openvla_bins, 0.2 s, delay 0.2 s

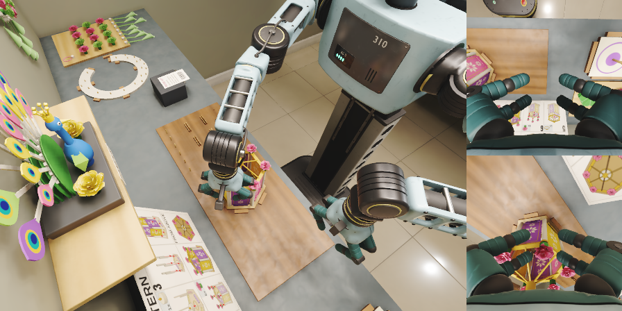R -16 102 706, 2 52 85, -99 -11 9, 35, tips 19 -25 110, 19 25 110, -19 26 110, -19 -25 110. L 227 178 578, 0 56 83, 53 70 -47, 36, tips 19 26 110, 19 -26 111, -19 -26 110, -19 26 110. Base. Camera 789, 0 -56 -83

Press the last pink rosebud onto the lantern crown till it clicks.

128 127 127 128 128 128 79 128 128 128 128 128 128 128 128 128 128 128 128 128 128 128 128 128 128 82 128 128 128 128 128 128 128 128 128 128 128 128 128 128 128
